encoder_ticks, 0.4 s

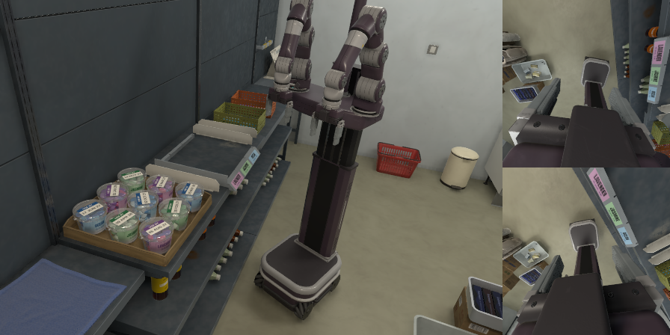R joints -22 10 17 121 0 32 22, 340 -79 323, 0 0 -100, 0 -100 0, 94. L joints 2 19 4 119 0 37 -2, 397 197 342, 0 0 -100, 0 -100 0, 94. Torso joints 974. Base. Camera 1578 826 905, -67 -56 -49, -67 74 9
1801,2162,2243,3428,2047,2408,2295,94,2068,2263,2097,3407,2049,2473,2027,94,974,0,0,2048

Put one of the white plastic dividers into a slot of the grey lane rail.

1801,2163,2243,3427,2048,2408,2295,94,2068,2265,2096,3406,2049,2474,2027,94,974,-14,-31,2103
